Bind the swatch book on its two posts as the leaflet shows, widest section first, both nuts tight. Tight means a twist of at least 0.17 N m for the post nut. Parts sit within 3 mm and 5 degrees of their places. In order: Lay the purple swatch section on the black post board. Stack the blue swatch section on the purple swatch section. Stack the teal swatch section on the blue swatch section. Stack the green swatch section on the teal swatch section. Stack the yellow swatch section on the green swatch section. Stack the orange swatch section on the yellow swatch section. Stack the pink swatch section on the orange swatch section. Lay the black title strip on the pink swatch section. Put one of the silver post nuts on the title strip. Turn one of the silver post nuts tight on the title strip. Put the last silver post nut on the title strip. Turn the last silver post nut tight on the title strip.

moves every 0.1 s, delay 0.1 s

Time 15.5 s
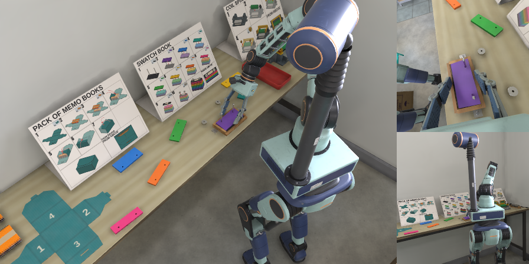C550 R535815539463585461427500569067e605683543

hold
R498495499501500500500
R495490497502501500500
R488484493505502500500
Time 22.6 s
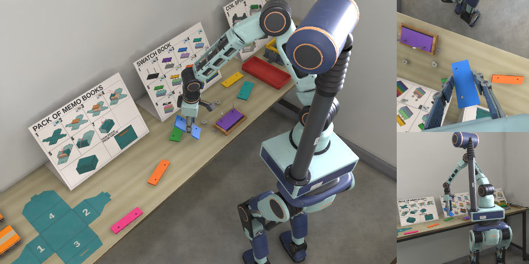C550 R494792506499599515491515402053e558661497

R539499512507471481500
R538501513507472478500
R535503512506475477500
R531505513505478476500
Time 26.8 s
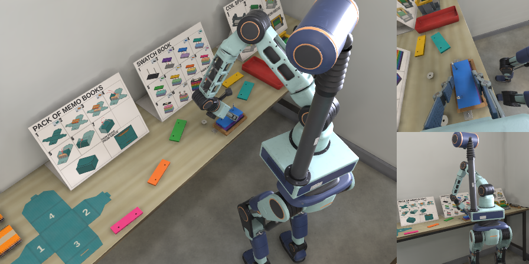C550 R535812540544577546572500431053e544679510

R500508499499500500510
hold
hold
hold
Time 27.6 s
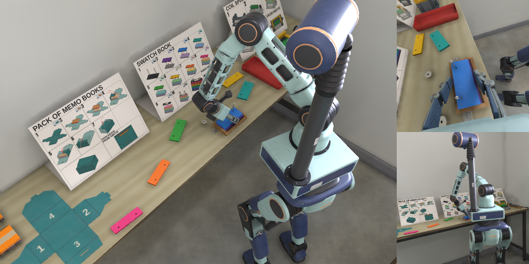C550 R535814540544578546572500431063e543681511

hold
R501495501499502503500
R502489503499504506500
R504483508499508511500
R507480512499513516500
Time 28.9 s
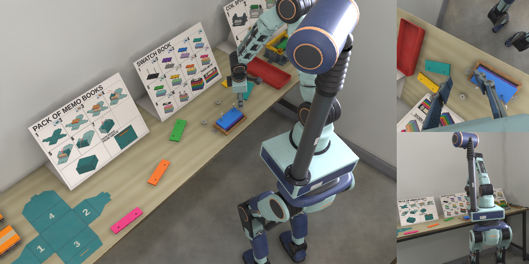C550 R548802557512595528494528404063e575659511

R511500520503534513500
R508502519503535512500
R505503518504535511500
R504504518505535510500
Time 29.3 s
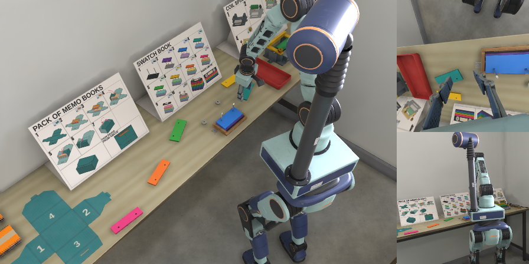C550 R554803567506596527435524428063e576660512

R503504518506535510500
R502505517507535509500
R501505517509536509500
R501505516510534509500
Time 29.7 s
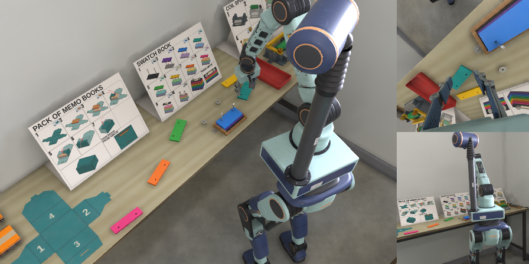C550 R555804574508594532407519467063e569662511

R501505515511532508500
R501506514512529506500
R500505512512524505500
R500504509510518504500
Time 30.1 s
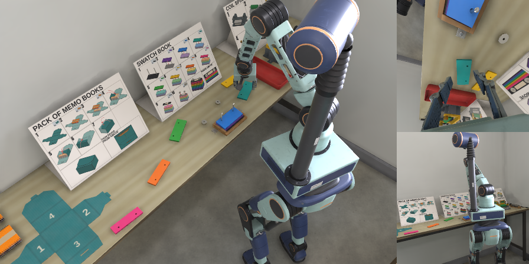C550 R556806581514590542402508517063e552669505

R501503506507512503500
R501503504505507501500
R500502502503504500500
R500501500501501500500
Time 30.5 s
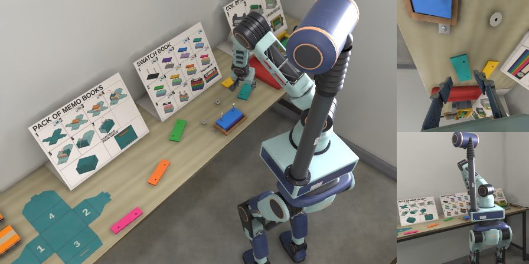C550 R556807584519585549407500537063e541676499

R500500500
hold
hold
R500502501
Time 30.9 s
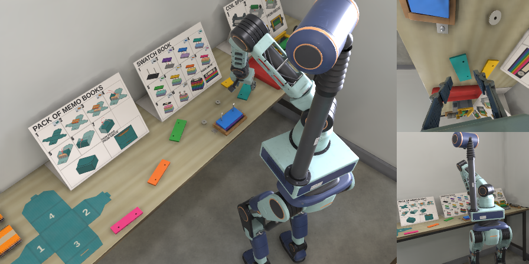C550 R555808584520585549407500538063e540677499

R501504503
R503509506
R504514509
R505518511
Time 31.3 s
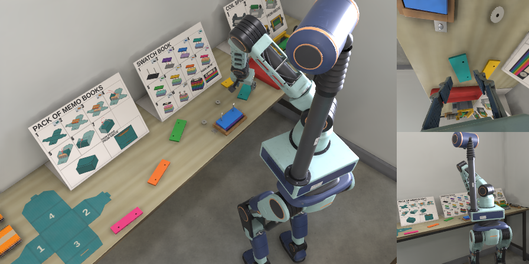C550 R556810586520585549407500538063e539678500

R505518512
R505514511
R503510507
R502506504
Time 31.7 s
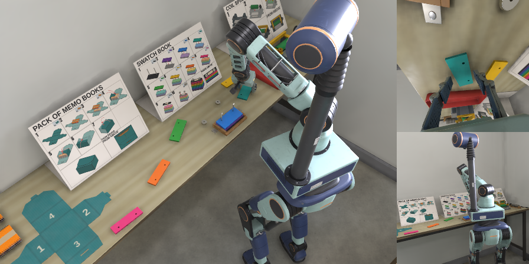C550 R558817591520585549407500538063e536685506

R501503502
hold
hold
R500500500500501500475
hold
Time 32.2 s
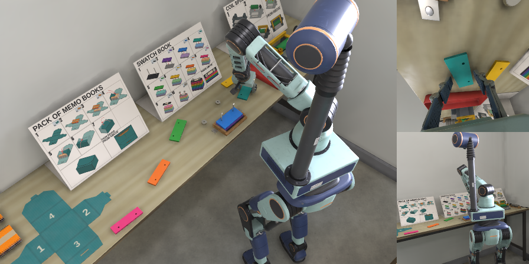C550 R559818592520585549407500537063e536687508

hold
hold
hold
hold
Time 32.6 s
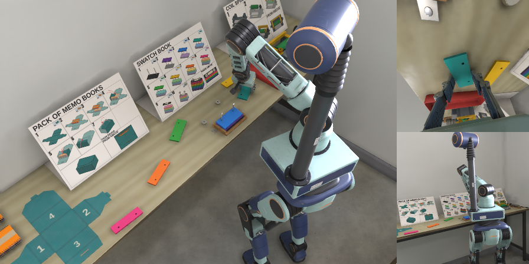C550 R559818592520585549408500538049e536687508

hold
hold
R499495497
R499488493499501501500
R497478485498503501500
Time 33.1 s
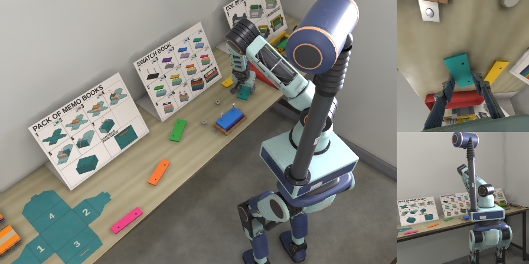C550 R558817591520585549408500538049e536686507

R495470477498505501500e521466484
R492465466498508501500e524462475
R490462457498510502500e525462466
R488468449498511501500
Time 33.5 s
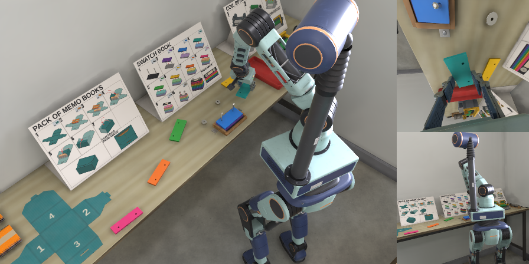C550 R556804579522587545412498547049e544672500

R486473444498512500500
R485482445499512499500
R484490447500512498500
R486497456501510497500
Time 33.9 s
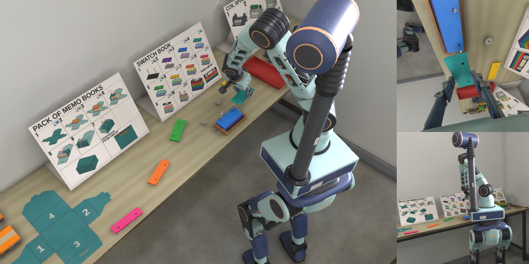C550 R550793556528587540421498561049e551662482

R488501464501508497500
R492503476501505497500
R496503487501503498500
R498502494
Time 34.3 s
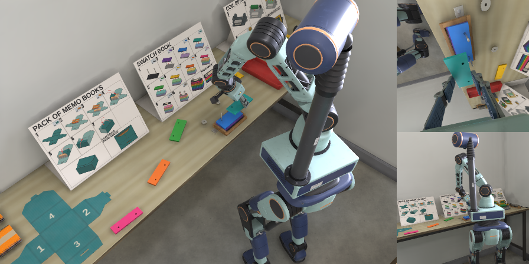C550 R545794543536585539427500568049e548663472

R499501498
hold
hold
R497500500
R492501499
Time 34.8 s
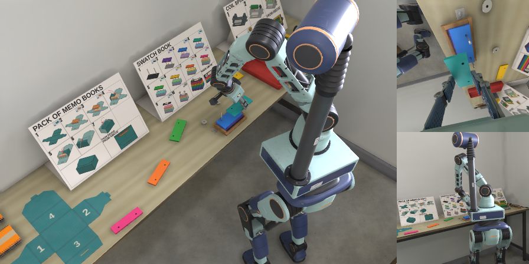C550 R545794542536585539428500569049e547663471

R485503499
R480505498
R481505498
R484504499
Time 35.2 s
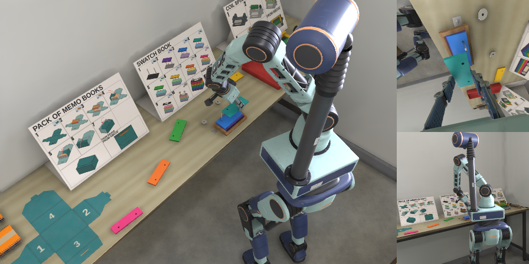C550 R539795541537585539428500569049e544665471

R492503499
R496503499
R499504500
R500505500
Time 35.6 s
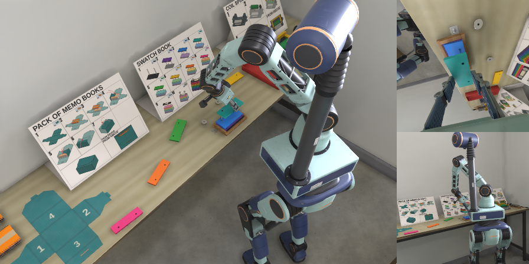C550 R535797541536585539428500569049e542668471

R500505500
R500503500
R500501500
hold
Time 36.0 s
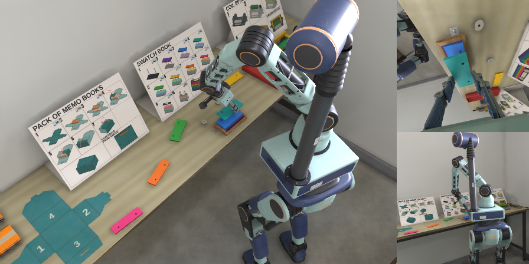C550 R535799541536585539428500569049e541669471

hold
R500503500
R500508500
R500516500
R500523500
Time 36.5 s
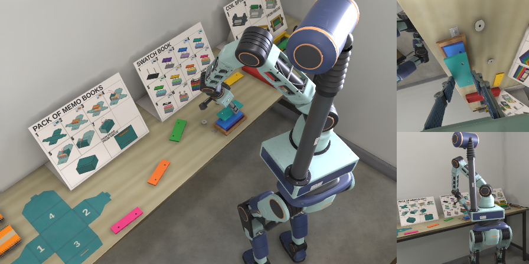C550 R535800541536585539428500569049e539670471

R500524500
R500521500
R500514500
R500507499499500500510
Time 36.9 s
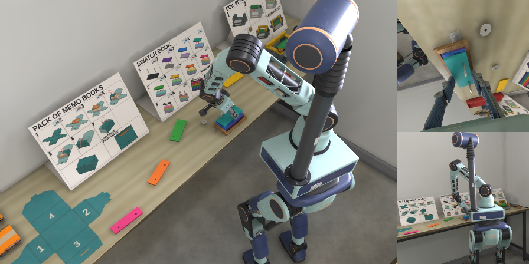C550 R535810541537584539428500569049e533677472

hold
R500501500
hold
hold
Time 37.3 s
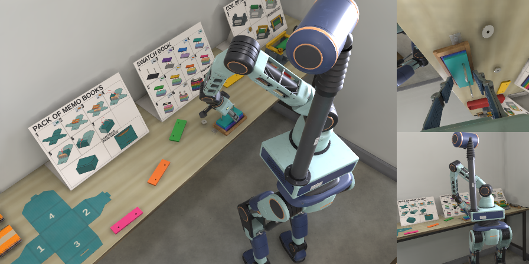C550 R535812541537585538428500569059e532678473

hold
R498496498500499501500
R494490496499498501500
R487484491498496501500
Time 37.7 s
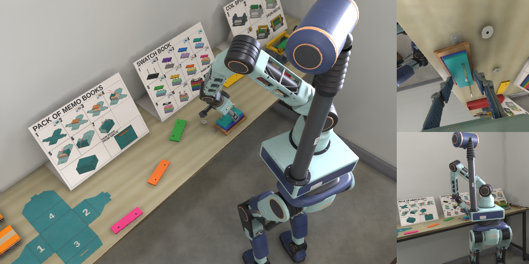C550 R534811540536585538427500568059e533677473

R478481486497494502500e517482498
R466482480497491503500
R456486477497489503500
R448493476498487502500
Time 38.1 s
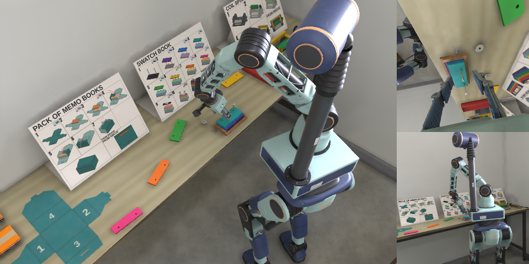C550 R522803533528588538420500560059e539671471

R446499478500487501500
R444503481502486500500
R443505482503486500500
R447507485504488499500
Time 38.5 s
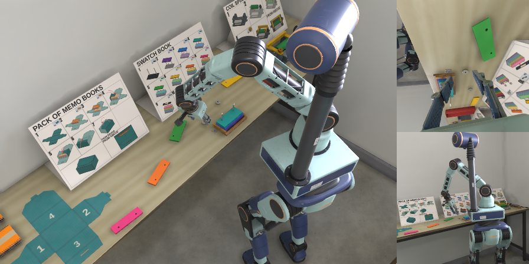C550 R499803524520588544409499542059e536674465

R452508488505489498500
R461509490505491498500
R470508492505493499500
R480506495504495499500
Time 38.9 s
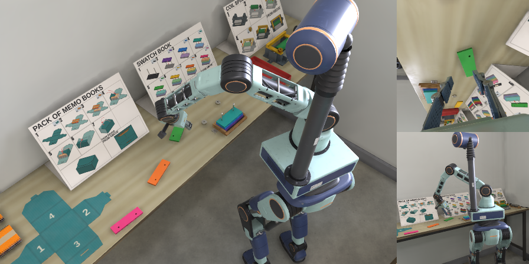C550 R479806519516584552404500529059e528685460

R489504498
R495502500501499500500
hold
R500500500
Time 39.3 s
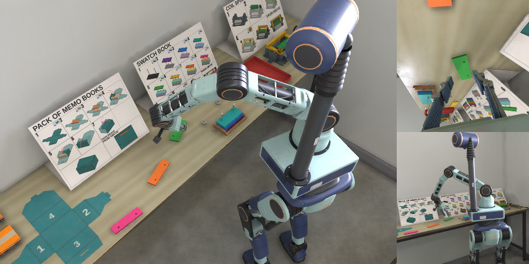C550 R475808518515582555403500526059e525690457

hold
hold
R499502501
R499504503
R500509508
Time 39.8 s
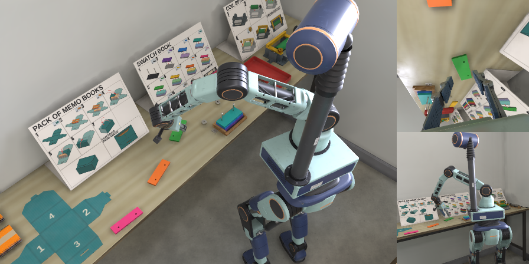C550 R475808518515582555403500525059e525690457

R501514513
R503518515
R503518514
R503515512
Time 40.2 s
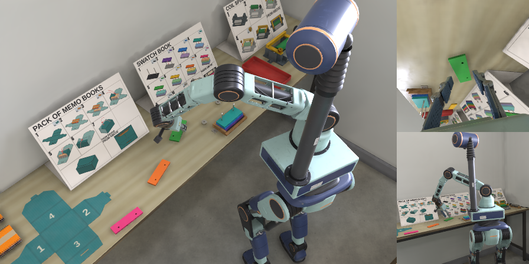C550 R475813523515582555403500526059e522694459

R502511509
R501506505
R501502502
hold
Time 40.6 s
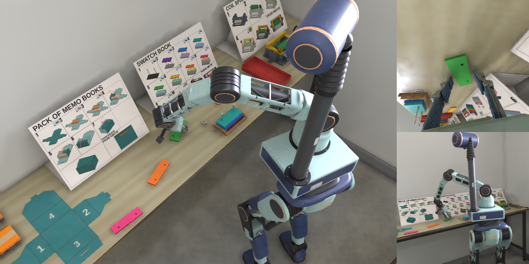C550 R476818527515582555403500525059e520697461

R500500500
hold
R500500500500500500475
hold
hold
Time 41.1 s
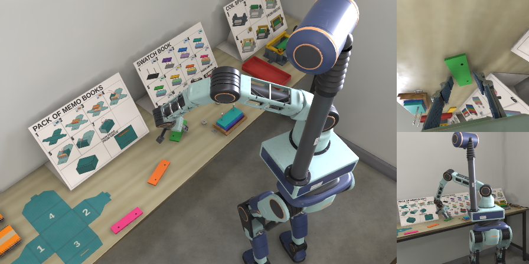C550 R476818527515582555403500525057e520697461

hold
hold
hold
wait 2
R502496500
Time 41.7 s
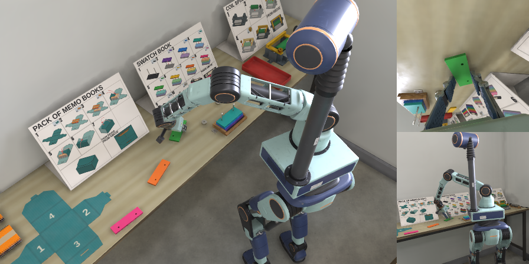C550 R476818527515582555403500525045e520697461

R505491501499501501500
R511482503499503501500
R518475505498504501500
R528468507497506501500e521465511
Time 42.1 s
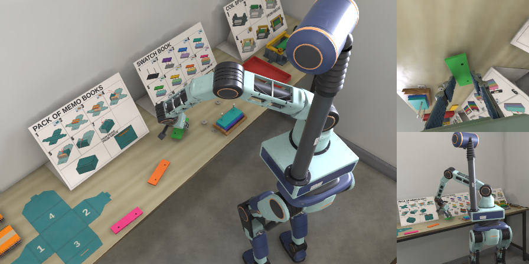C550 R480813528515583554404499528045e522693462

R537466510497508501500e525462513
R544469512497509501500
R549473512498511501500
R552478513498512500500
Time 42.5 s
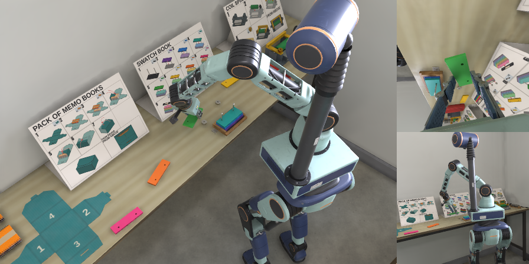C550 R497799532518586548408498539045e533677466

R553481513499512499500
R554486513500512498500
R555491513502513497500
R552497512502512496500
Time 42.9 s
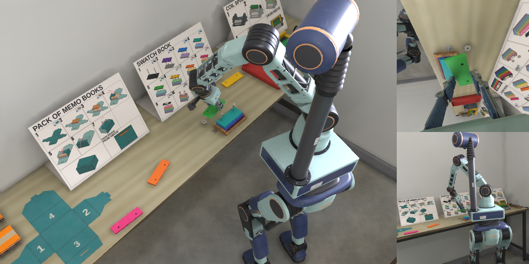C550 R523792539528586543418499557045e546665469

R545501510502510496500
R538504508503509497500
R529506506503507497500
R519505503502504498500
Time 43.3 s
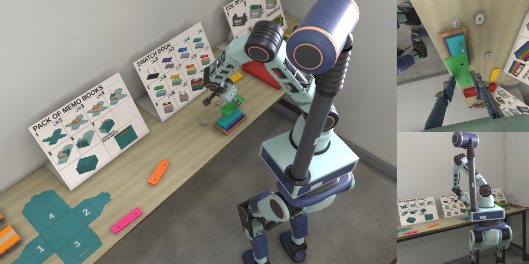C550 R539793542536583542425499567045e546664470

R511504502501503499500
R505502501
hold
hold
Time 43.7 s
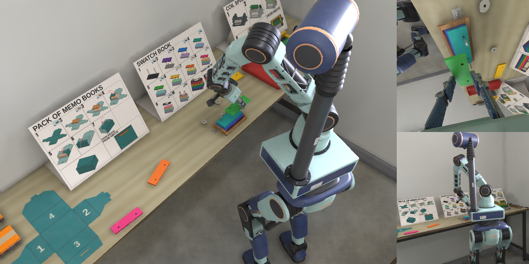C550 R543794543539582541428500569045e545665470

R500499500
hold
R497500499
R493502498
R487503498500499499500
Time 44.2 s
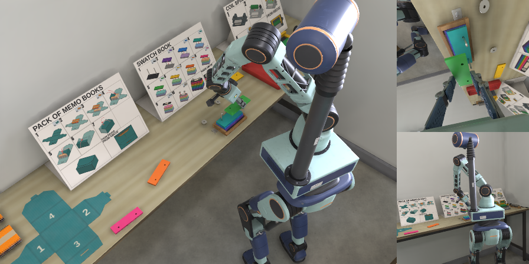C550 R542794542539582541428500569045e545665470

R482504497
R482504496
R487504497
R492503499
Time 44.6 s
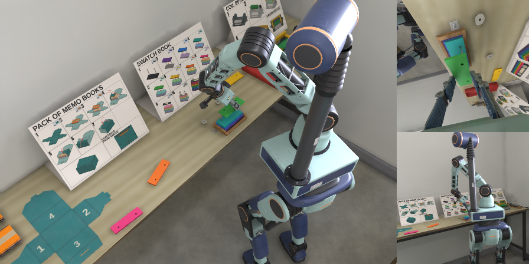C550 R535796541540582542427500569045e541668469

R497503500
R500504500
R500505500
R500505500
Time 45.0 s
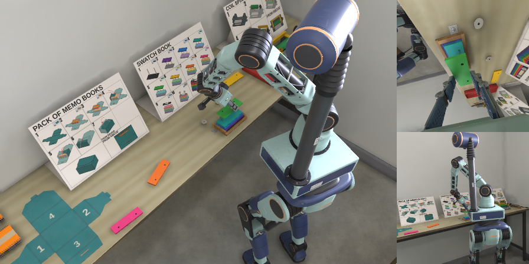C550 R534797541539582542427500568045e540670470

R500503500
hold
hold
R500503500
R500507500
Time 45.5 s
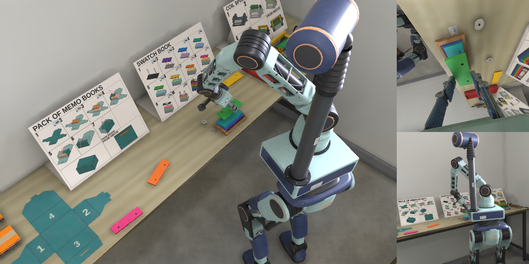C550 R534798541539582542427500568045e539671470

R500514500
R500519500
R500521500
R500517499
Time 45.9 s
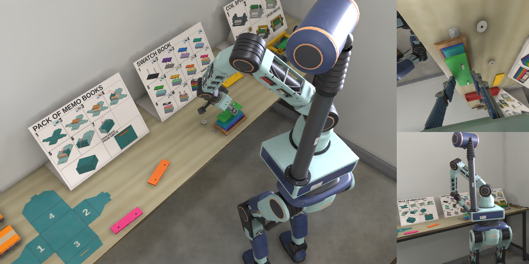C550 R534804541540582542427500568045e535675470

R500511499
R499505500500500501510
R500503500
hold
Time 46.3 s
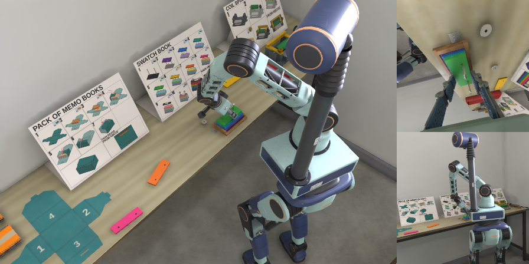C550 R534809541539582542427500569045e532678470

hold
hold
hold
R501495502
R504490506499499500500
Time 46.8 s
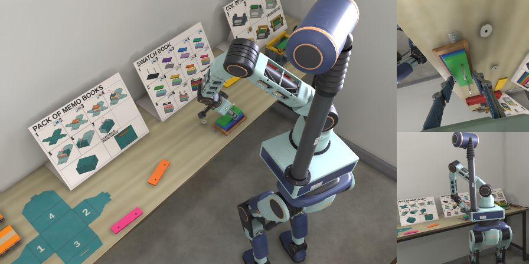C550 R534810541539582542427500569055e532678470

R508484515499499501500
R510480526499499502500
R511481540500499503500
R511486551500499504500e514491534
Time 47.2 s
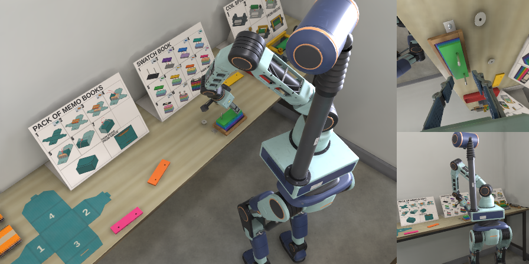C550 R537803547537583541426499568055e536673474

R507493558500500504500
R503500561
R497505561501501501500
R495509560501502500500
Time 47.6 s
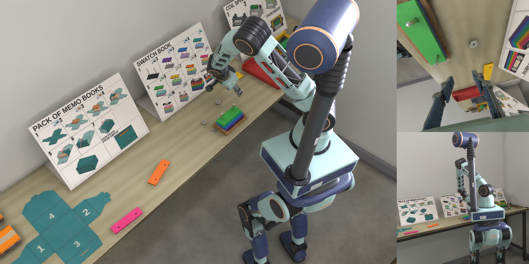C550 R540800571534585541426497568055e540673490

R495511556501502499500
R494512549501502498500
R494511541501502497500
R495510530501502497500
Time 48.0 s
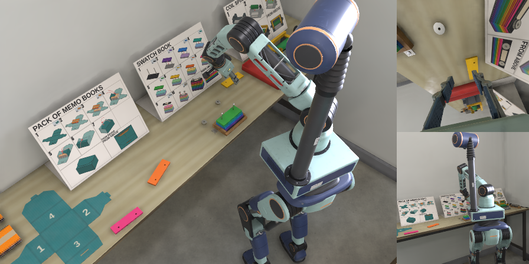C550 R538804595537584540429498570055e537685508

R496507520
R497504512501500499500
R499502506501500499500
hold
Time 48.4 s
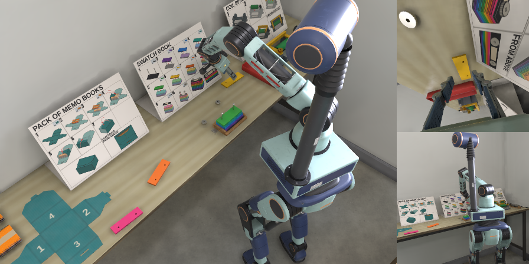C550 R537807605541582539430500572055e535694515

hold
hold
R500501501
R502504502
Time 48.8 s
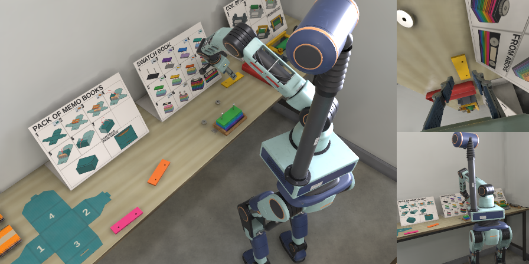C550 R537808605541582540430500572055e535695515

R505510505500501500500
R508515508
R509517510
R509517510
